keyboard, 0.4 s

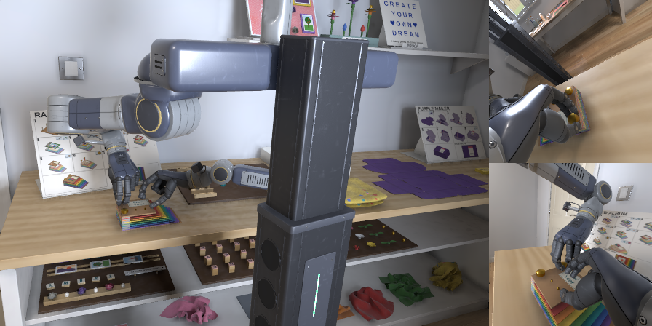R -256 487 1112, -61 74 -30, -76 -43 48, 29, tips 16 25 124, 23 69 125, 6 69 125, -10 40 66, -22 39 60. L -344 494 1121, 0 100 0, -60 0 80, 15, tips 17 -32 124, 24 -62 125, 7 -62 126, -10 -43 56, -22 -42 51. Base. Camera 556, 2 30 95, 100 -6 0

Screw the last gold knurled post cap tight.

R> z12 thumb -1 0 0 L> r6 q23 z14 thumb -1 8 0 index 0 -5 1 middle 0 -7 0 ring 0 2 4 little 0 2 2
